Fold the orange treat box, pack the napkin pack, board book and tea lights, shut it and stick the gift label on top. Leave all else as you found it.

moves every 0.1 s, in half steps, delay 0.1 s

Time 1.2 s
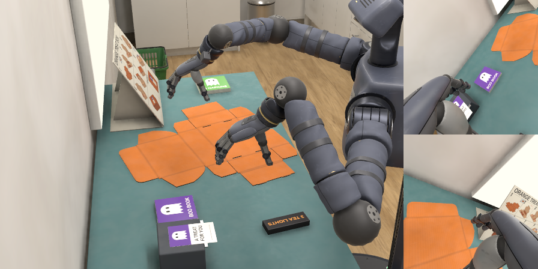C530 R482687634500600500404500527096t515488623i521606624m504606625r487607622l472604602e555655691 L520683535500600500596500473096t515512623i521394624m504394625r487393622l472396602e573682472

hold
R500496500 L500496500
R500486500e500486500 L500486500e500488500
R500474500e500472500 L500474500e500474500
R500462500e500464500 L502464499e500464500
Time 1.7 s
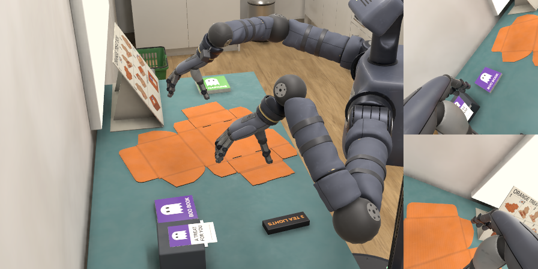C530 R482684634500600500404500527096t515488623i521606624m504606625r487607622l472604602e555654691 L520680535500600500596500473096t515512623i521394624m504394625r487393622l472396602e573681472

R502452501e500458500 L502454501e500454500
R501446502e500452500 L501446502e499446498
R500450500e500452500 L500450500e500450500
R500458500e500456500 L500456500e500458500
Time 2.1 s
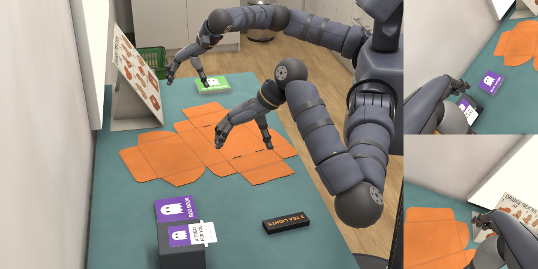C530 R482674635500600500404500527096t515488623i521606624m504606625r487607622l472604602e555645691 L520670535500600500596500473096t515512623i521394624m504394625r487393622l472396602e573671471

R500458500e500456500 L500456500e500456500
R500458500e500458500 L500456500e500456500
R500458500e500458500 L500458500e500458500
R501460502e500460500 L500460500e500462500
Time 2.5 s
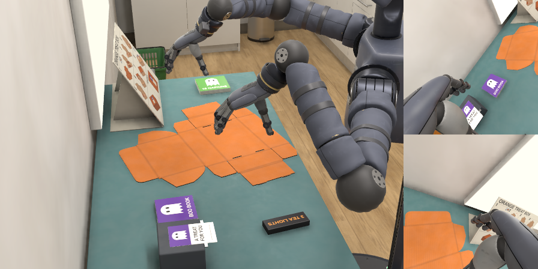C530 R482664634500600500404500527096t515488623i521606624m504606625r487607622l472604602e555635690 L520660535500600500596500473096t515512623i521394624m504394625r487393622l472396602e573661471

R501460502e500460500 L500462500e500462500
R500462500e500462500 L500462500e500464500
R500460500e500460500 L501460502e500460500
R502460499e500460500 L501460502e500460500
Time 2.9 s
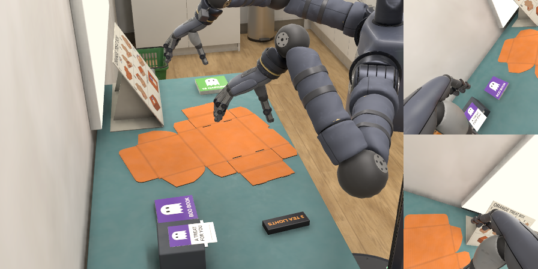C530 R482656634500600500404500527096t515488623i521606624m504606625r487607622l472604602e555626690 L520651535500600500596500473096t515512623i521394624m504394625r487393622l472396602e573652471

R502460499e500460500 L502460499e500460500
R500466500e501464502 L502466499e500468500
R500478500e499472502 L500478500e501478502
R500492500 L500490500
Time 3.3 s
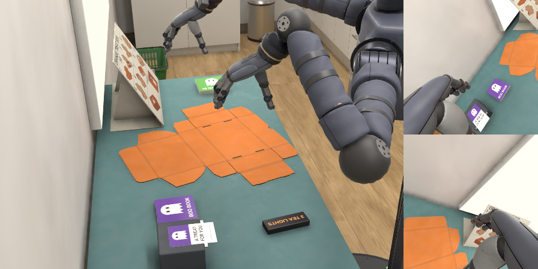C530 R482648634500600500404500527096t515488623i521606624m504606625r487607622l472604602e555617690 L520643535500600500596500473096t515512623i521394624m504394625r487393622l472396602e573644471

hold
hold
R500496500
hold
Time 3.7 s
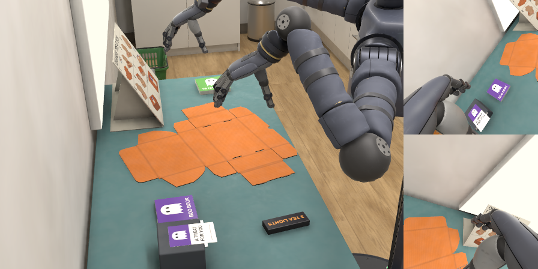C530 R482647634500600500404500527096t515488623i521606624m504606625r487607622l472604602e554616691 L520643535500600500596500473096t515512623i521394624m504394625r487393622l472396602e573643472

hold
B500500504
B500500511
B500500520
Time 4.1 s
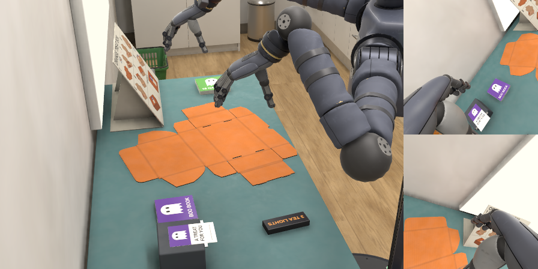C530 R481647633500600500403500526096t515488623i521606624m504606625r487607622l472604602e554616690 L521643535500600500597500474096t515512623i521394624m504394625r487393622l472396602e574643471

B500500529
B500500537
L501500498 B500500544
R499500498 B500500551
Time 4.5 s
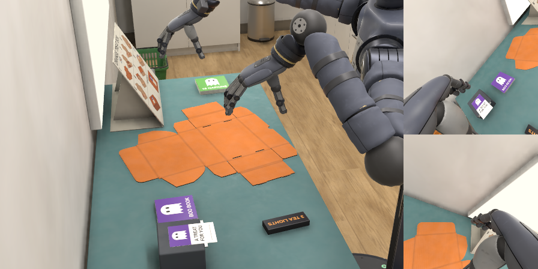C530 R479647619500600500401500517096t515488623i521606624m504606625r487607622l472604602e547616684 L527643524500600500599500483096t515512623i521394624m504394625r487393622l472396602e584643467

B500500557
R501498498 L501498498 B500500563
B500500568
B500500573
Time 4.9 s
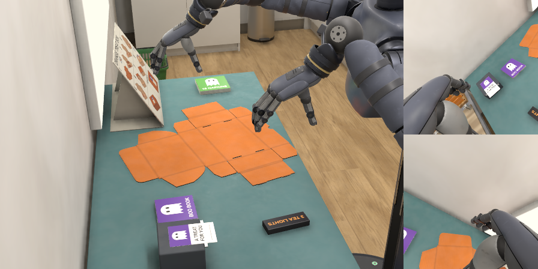C530 R478647591500600500400500499096t515488623i521606624m504606625r487607622l472604602e534616668 L543643507500600500600500501096t515512623i521394624m504394625r487393622l472396602e608643461

B500500576
R502500499 B500500578
L502500501 B500500580
B500500581
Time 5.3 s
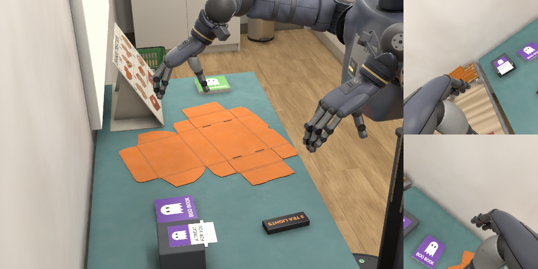C530 R484647555500600500403500475096t515488623i521606624m504606625r487607622l472604602e520615644 L567643489500600500597500525096t515512623i521394624m504394625r487393622l472396602e640643460

B500500582
B500500581
B500500579
B500500575
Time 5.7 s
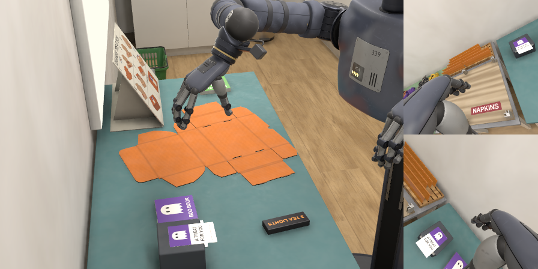C530 R500647520500600500412500452096t515488623i521606624m504606625r487607622l472604602e513615615 L596643476500600500588500548096t515512623i521394624m504394625r487393622l472396602e674644467

B500500571
B500500567
B500500563
L498498501 B500500557
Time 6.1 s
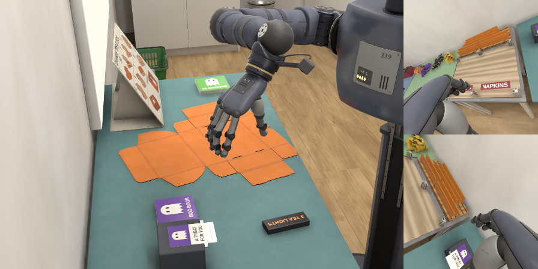C530 R519647494500600500425500434096t515488623i521606624m504606625r487607622l472604602e512615589 L623643472500600500576500566096t515512623i521394624m504394625r487393622l472396602e702644480

B500500549
R497498503 B500500542
B500500535
B500500527
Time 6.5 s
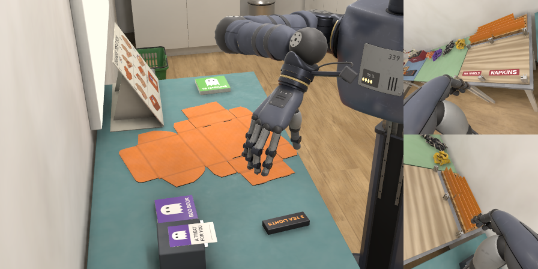C530 R536647479500600500435500424096t515488623i521606624m504606625r487607622l472604602e515615571 L642643472500600500565500576096t515512623i521394624m504394625r487393622l472396602e720643492

R498500501 L498500501 B500500518
L496500501 B500500510
R496500501 B497500503
B486500500
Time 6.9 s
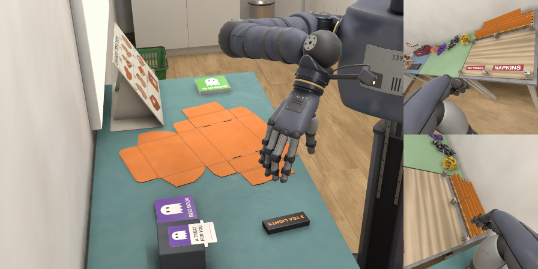C530 R542647475500600500439500421096t515488623i521606624m504606625r487607622l472604602e517615564 L648643473500600500561500579096t515512623i521394624m504394625r487393622l472396602e727643498

R499500504 B471500499
B458500500
B449500500
B446500500
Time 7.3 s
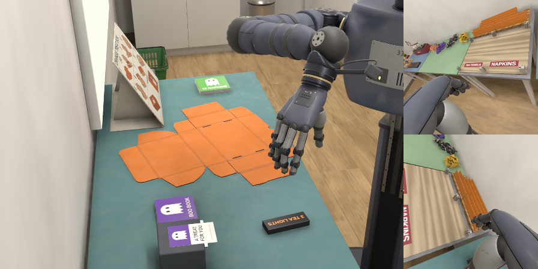C530 R549648486500600501439501421096t515488623i521606624m504606625r487607622l472604602e524616573 L656643484500600500561500579096t515512623i521394624m504394625r487393622l472396602e734643507

B448500500
B456500500
B468500499
B483500499
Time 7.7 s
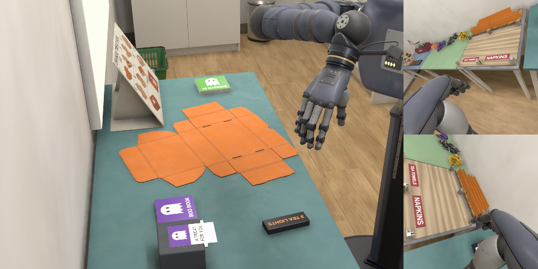C530 R563647504500600500439500421096t515488623i521606624m504606625r487607622l472604602e537616590 L670642502500600500561500579096t515512623i521394624m504394625r487393622l472396602e747643525

B494500496
B496500486
B492500470
R497498505 L497498503 B487501456
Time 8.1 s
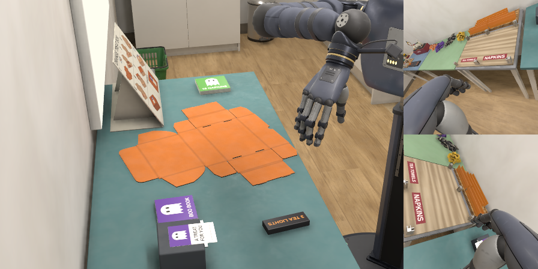C530 R562648508500600500436500423096t515488623i521606624m504606625r487607622l472604602e540616597 L668643503500600500564500577096t515512623i521394624m504394625r487393622l472396602e749643527

B483501445
B480501437
L499500502 B478501431
R499500498 B478502428
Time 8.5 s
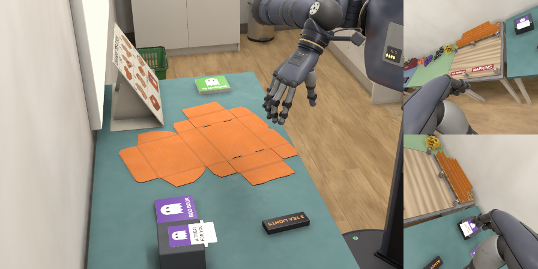C530 R547647533500600500424500435096t515488623i521606624m504606625r487607622l472604602e541616620 L651643509500600500576500565096t515512623i521394624m504394625r487393622l472396602e736642518

R500500500 B478502429
B480502435
B482501443
B485501452
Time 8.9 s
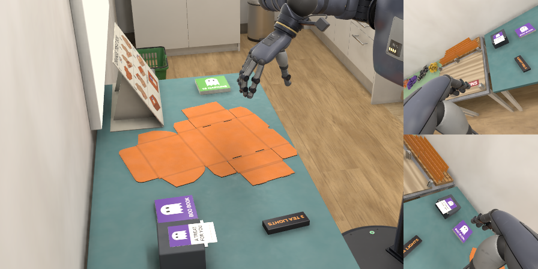C530 R535647565500600500412500453096t515488623i521606624m504606625r487607622l472604602e548616652 L631643519500600500588500547096t515512623i521394624m504394625r487393622l472396602e717642510

B488501463
R500502494 L501502496 B492501476
L501500498
R501500496 L501500498
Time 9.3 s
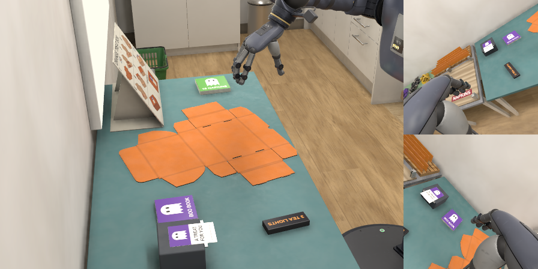C530 R533647580500600500408500462096t515488623i521606624m504606625r487607622l472604602e555616668 L624643525500600500592500538096t515512623i521394624m504394625r487393622l472396602e706642507

hold
hold
hold
hold
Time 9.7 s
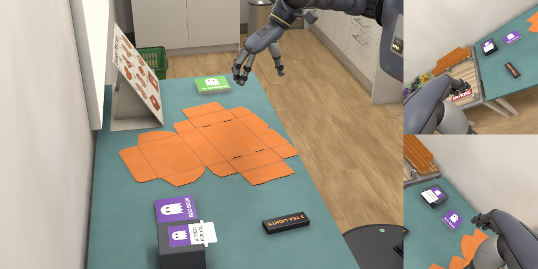C530 R533647578500600500408500461096t515488623i521606624m504606625r487607622l472604602e555615668 L624643524500600500592500539096t515512623i521394624m504394625r487393622l472396602e706643507

hold
hold
hold
Lm500501500 B500500500
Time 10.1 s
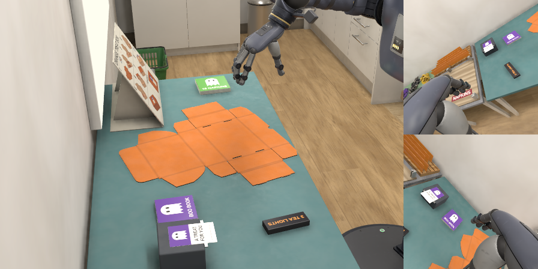C530 R533647579500600500408500461096t515488623i521606624m504606625r487607622l472604602e555615668 L624643525500600500592500539096t515512623i521394624m504394625r487393622l472396602e706643507

Li498500500m500515500r500508501l500501501
Li496500500m500547485r500538496l502520507
Li495500500m501554465r502562471l505552498
Lm502539454r503552451l507561471
